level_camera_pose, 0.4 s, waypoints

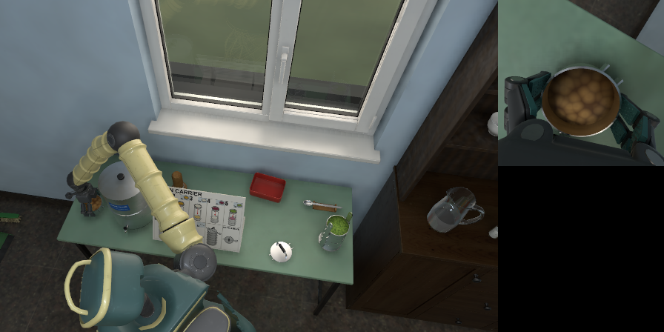R -713 1710 930, 0 100 -1, -1 1 100, 102. Base. Camera 1735, 3 82 57, 100 -4 0
R322927483500600499499501600102 B500500500

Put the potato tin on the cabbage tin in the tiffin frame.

R322915483500600500498500600093
